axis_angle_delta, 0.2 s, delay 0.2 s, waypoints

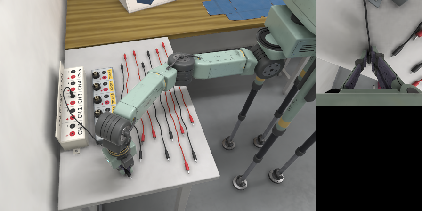R 802 331 17, 0 0 -100, -84 -54 0, 10. Base. Camera 728 667 772, -7 -61 -79, -99 12 0

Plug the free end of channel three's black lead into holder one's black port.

position: 0.0 0.1 0.0; rotation: -0.73 0.21 -0.65 0.8; gripper: 0.7
base: 0.0 0.0 0.0
